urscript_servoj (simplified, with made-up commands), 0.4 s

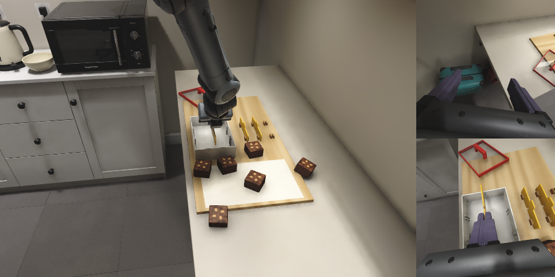R joints 20 75 -84 99 -8 16 -152, 273 -312 102, 22 64 -73, 95 -33 0, 2. L joints 21 66 -43 84 -36 14 -136, 523 385 221, 49 -54 -68, -74 -67 0, 94. Torso joints 652. Base. Camera -89 -1013 626, 36 71 -61, 89 -45 0
right: servoj([0.3538, 1.3078, -1.4659, 1.7319, -0.1449, 0.2784, -2.6591])
right: rq_move(250)
left: servoj([0.3668, 1.1472, -0.7419, 1.4708, -0.6219, 0.2388, -2.3773])
left: rq_move(0)
set_torso([0.652])
set_base([0.000, 0.000, 0.0000])

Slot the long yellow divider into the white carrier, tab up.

right: servoj([0.3435, 1.2692, -1.4705, 1.6785, -0.1344, 0.2922, -2.6702])
right: rq_move(255)
